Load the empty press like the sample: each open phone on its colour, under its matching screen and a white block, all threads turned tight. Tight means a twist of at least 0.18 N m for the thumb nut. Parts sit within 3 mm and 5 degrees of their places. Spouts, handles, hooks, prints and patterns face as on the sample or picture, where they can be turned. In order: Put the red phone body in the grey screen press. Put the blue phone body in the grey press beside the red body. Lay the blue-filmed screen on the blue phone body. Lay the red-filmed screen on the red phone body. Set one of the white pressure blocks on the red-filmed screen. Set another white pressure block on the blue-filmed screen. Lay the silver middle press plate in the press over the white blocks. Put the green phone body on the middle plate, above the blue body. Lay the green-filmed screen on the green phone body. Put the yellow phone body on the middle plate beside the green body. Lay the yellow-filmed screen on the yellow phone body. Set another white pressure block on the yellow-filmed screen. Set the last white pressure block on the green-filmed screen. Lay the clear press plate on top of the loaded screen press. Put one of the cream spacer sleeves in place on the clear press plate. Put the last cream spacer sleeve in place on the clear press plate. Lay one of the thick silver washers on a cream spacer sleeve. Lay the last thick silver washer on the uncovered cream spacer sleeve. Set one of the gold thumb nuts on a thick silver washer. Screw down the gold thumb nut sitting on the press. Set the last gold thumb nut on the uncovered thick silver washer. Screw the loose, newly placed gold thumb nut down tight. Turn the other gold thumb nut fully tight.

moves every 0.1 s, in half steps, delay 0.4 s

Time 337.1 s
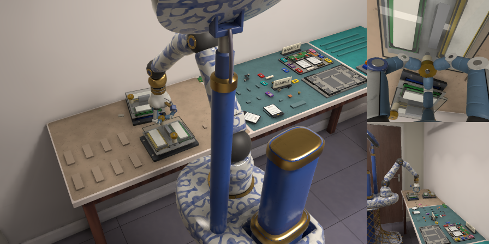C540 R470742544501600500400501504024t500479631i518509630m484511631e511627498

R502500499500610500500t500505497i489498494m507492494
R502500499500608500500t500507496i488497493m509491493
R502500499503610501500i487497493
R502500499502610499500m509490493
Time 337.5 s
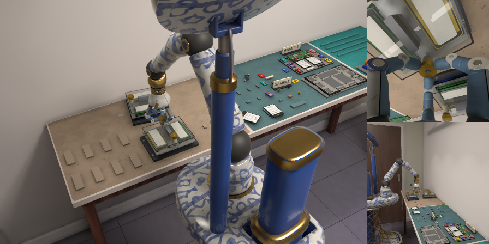C540 R470742544501600500437501577024t500480631i518509630m484511631e506627494

R502500499500608500500
R502500499500608500500
R502500499502608499500
R502500499502610499500i485499492m508489493
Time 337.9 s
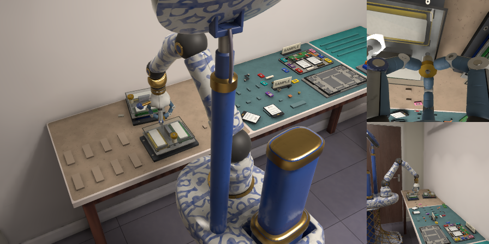C540 R470742544501600500514500599024t500480631i518508630m484511631e501627491

R502500499502610499500
R500500500500604500500
R500500500501578502500
R500498500503550501500i484501492m506487493
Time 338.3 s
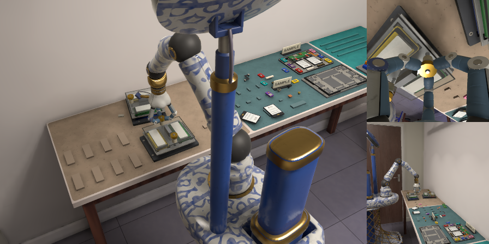C540 R470743544501600500582499557024t500480631i519507630m485511631e497628488

R500498500502526499500
hold
Ri484502492m504485493
hold
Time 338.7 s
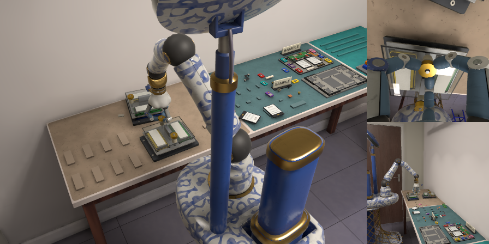C540 R470743544501600500600499501024t500480631i519507630m486512631e493629485

R500500500500506500500
R500500500500522500500
R500498500500538500500
R500498500501544502500i484502492m503484493
R501500502501542502500
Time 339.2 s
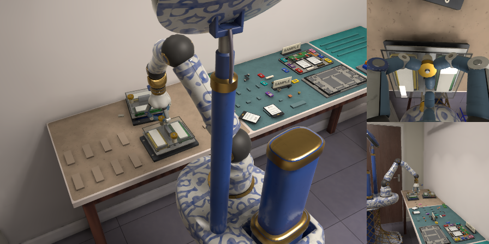C540 R470743544501600500600499497024t500480631i519508630m486513631e493629485

R499500503500540500500
R499498503500536500500
R499498503500524500500
R502498504
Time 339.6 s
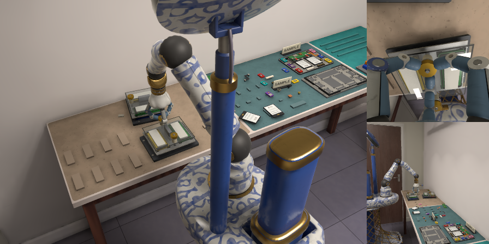C540 R470743543501600500595499469023t500479631i518509630m486512631e491629484

Ri483500491m506492495
hold
Rt500505497i489496494m505496497
R504498503501500502500t500502499i495500498m502499499
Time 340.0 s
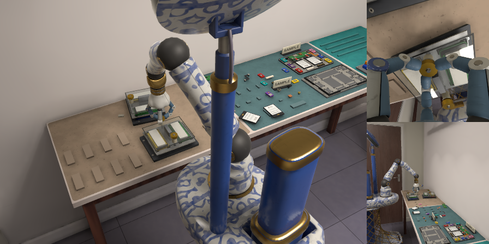C540 R470743543502600500589498454023t500481631i518510630m483504630e489630483

R504500503501498502500t500499500i500500501m499500500
R505500504500496500500t500498500i500501500m499501500
R505500504500494500500t500498500i501502500m498501500
R502500504500494500500t500498500i502502500m498501500
R501498502t500494500i505504500m494504500
R502492499500504500500t500487502i510506506m489510503
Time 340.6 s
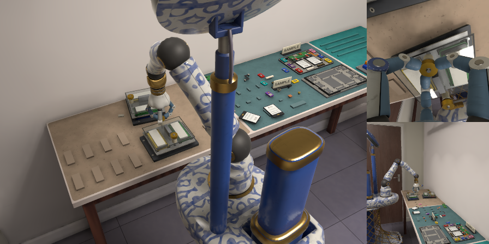C540 R470742543501600500590499456025t500479631i520509631m482505630e490630483

R502480499500512500500t500485507i514509513m484515511
R503456496500510500500t500482514i516510514m488511513
R503430494t500483512i517510510m485511512
R511416478t500482508i516510505m485509507
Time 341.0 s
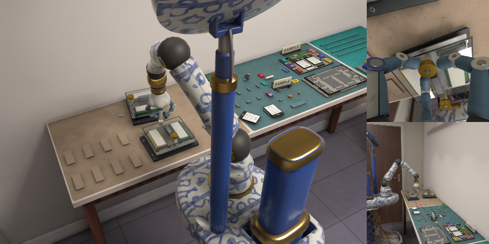C540 R470742544501600500590499457037t500473632i524513632m476509631e490629483

R517418464t500485502i514508501m485509503
R518438466t500490500i508505500
R514464475t500494499m495504500
R505486488
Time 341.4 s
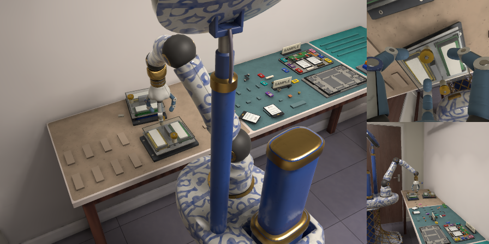C540 R471728541501600501588500453083t500451646i544525646m458523646e497624476

hold
R500500500
hold
hold
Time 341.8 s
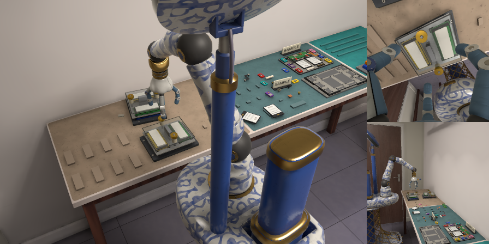C540 R474719536501600501588500453103t500440646i551530646m448530646e505619471

hold
hold
hold
hold
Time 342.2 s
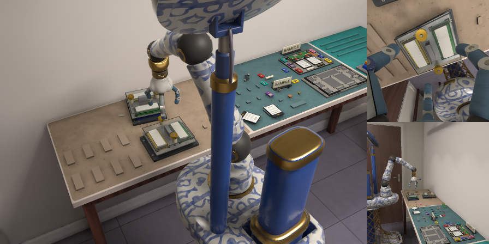C540 R474719536501600500588499453104t500440646i551530646m448530647e505619471

hold
hold
hold
hold
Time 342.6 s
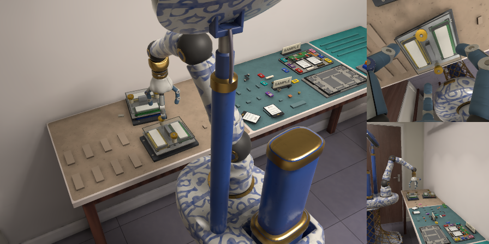C540 R474719536501600500588499453104t500440646i552530646m448530647e505619471

hold
hold
hold
hold
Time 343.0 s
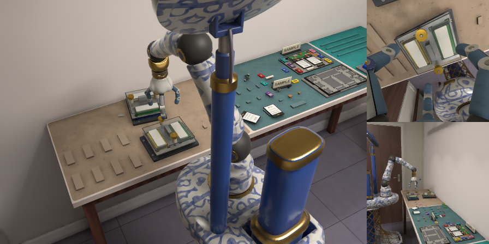C540 R474719536501600500588499453104t500440646i552530646m448530647e505619471

done
